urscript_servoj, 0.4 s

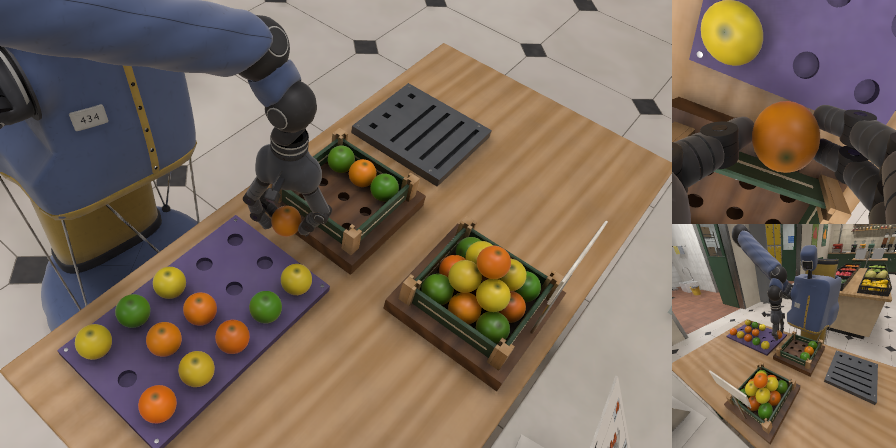R joints 141 10 -117 115 -53 38 -10, 584 96 82, 0 0 -100, -89 -45 0, 45, tips 0 -35 176, 15 33 178, -15 34 178. Torso joints 390. Base. Camera 1122 -370 945, -43 47 -77, 67 74 8
servoj([2.4562, 0.1688, -2.0389, 2.0092, -0.9216, 0.6636, -0.1829])
rq_move(179)
set_thumb([0.000, -0.035, 0.176])
set_index([0.015, 0.033, 0.178])
set_middle([-0.015, 0.034, 0.178])
set_torso([0.390])
set_base([0.000, 0.000, 0.0000])

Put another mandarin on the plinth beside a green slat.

servoj([2.4159, 0.0640, -1.9292, 1.8843, -1.0048, 0.7087, 0.3209])
rq_move(204)
set_thumb([0.000, -0.022, 0.173])
set_index([0.015, 0.023, 0.176])
set_middle([-0.015, 0.024, 0.176])
set_base([0.000, 0.000, -0.0001])
